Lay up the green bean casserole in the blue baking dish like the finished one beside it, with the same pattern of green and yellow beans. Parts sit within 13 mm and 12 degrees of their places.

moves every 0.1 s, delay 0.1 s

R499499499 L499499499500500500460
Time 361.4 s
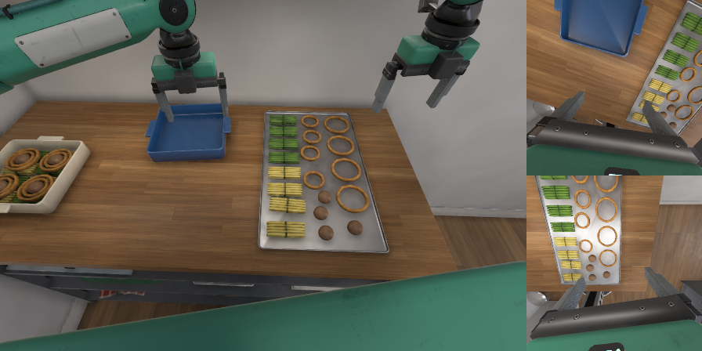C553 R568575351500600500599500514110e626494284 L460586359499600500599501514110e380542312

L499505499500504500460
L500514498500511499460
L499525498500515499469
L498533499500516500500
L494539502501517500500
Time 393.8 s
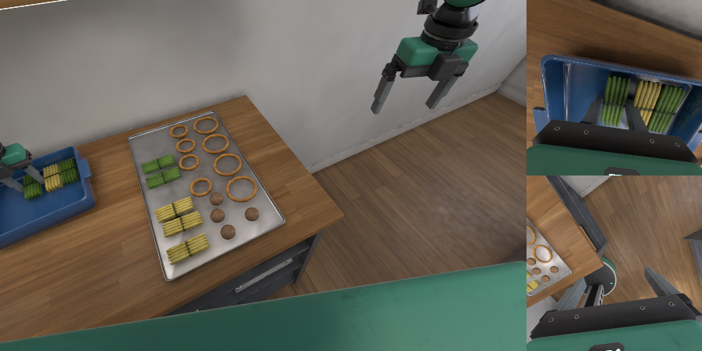C553 R568575351500600500599500514110e627494284 L326644352500600500583499556042e340566262

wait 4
L501498500
hold
hold
L501499499
hold
L501497499
L501488499500500501500
L501477499
L505467497e497487497
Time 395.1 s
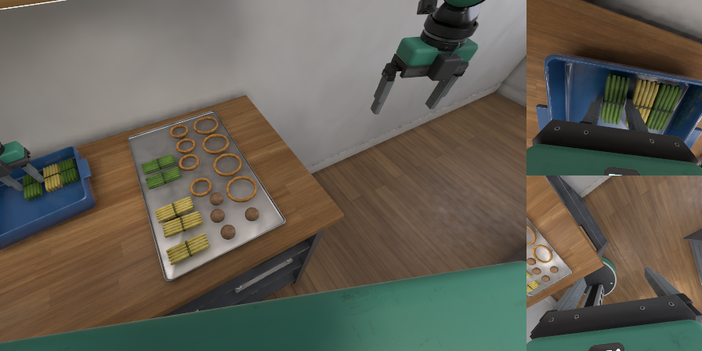C553 R568575351500600500599500514110e627494284 L326641352500600500583500556042e340566262

L511463495500501500512
L527468489500508500500
L542478484500515500500
L550489480499518500500
L553496479499519500500
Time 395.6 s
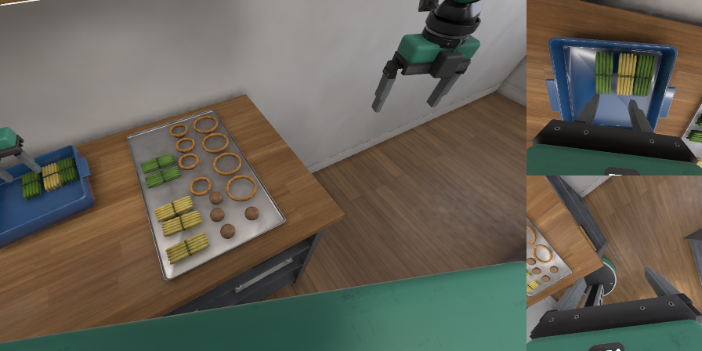C553 R568574351500600500599500514110e627494284 L339625347499600501590500543054e337559255

L555499479500519500500
L554499479500519499500e498498493
L554500479499519499500e499497497
L554500479499519499500
L554500479500519500500
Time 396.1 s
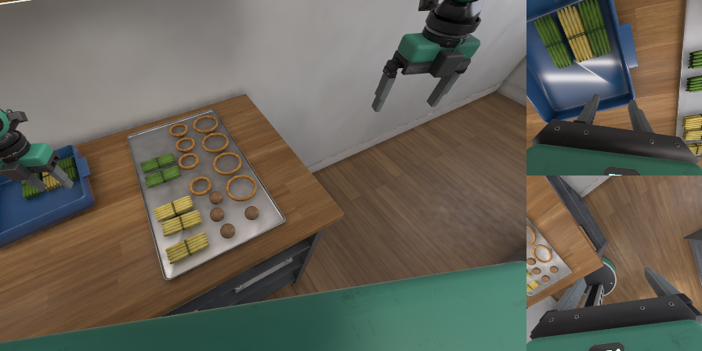C553 R568574352500600500599500514110e627494284 L370625335499600500600501506054e336558250

L554500479500519500500
L553500479500519499500
L553500479499519499500
L554499479499519500500e505500521
L553499480500519500500
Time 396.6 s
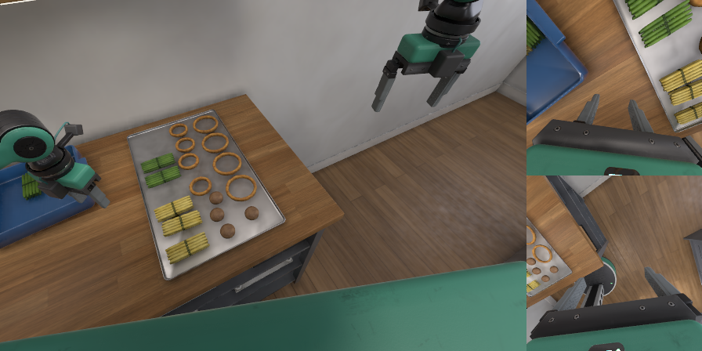C553 R568574352500600500599500514110e627494284 L396625325499600500597501474054e337559253

L553499480500519499500
L553500478499519499500
L553500479500518500500
L553500480500518500500e518503541
L553501479499519499500e523503544
